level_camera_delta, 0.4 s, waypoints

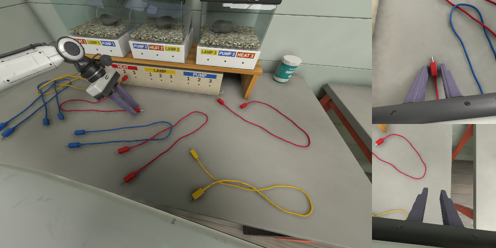R 462 200 149, 11 93 36, 96 0 -28, 29. L -220 397 405, 45 89 -1, -2 0 -100, 30. Base. Head 16 51. Camera 414, 0 78 63, 100 0 0

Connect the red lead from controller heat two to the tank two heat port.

R500500500500500499500 L500499500500500500470 E500500
